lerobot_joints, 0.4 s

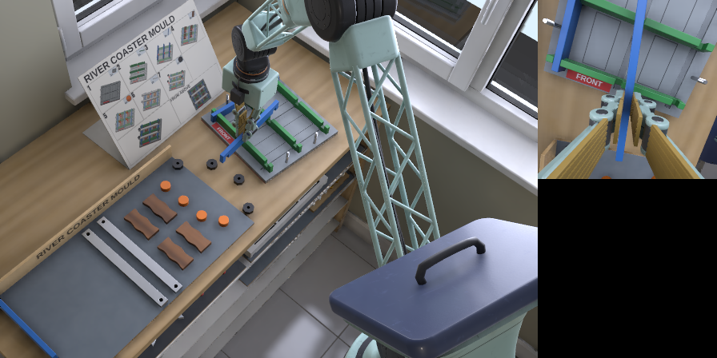R joints 23 41 105 2 35 61, 730 -296 903, 0 2 -100, -100 -8 0, 11. Torso joints 121. Camera 72 567 2289, 30 -47 -83, -76 -65 9
{"j1.pos": 23.3, "j2.pos": 41.4, "j3.pos": 104.7, "j4.pos": 1.7, "j5.pos": 34.5, "j6.pos": 60.9, "grip.pos": 6, "t1.pos": 121.1}

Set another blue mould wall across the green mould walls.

{"j1.pos": 28.2, "j2.pos": 43.8, "j3.pos": 99.1, "j4.pos": 0.2, "j5.pos": 37.2, "j6.pos": 67.3, "grip.pos": 0, "t1.pos": 121.1}
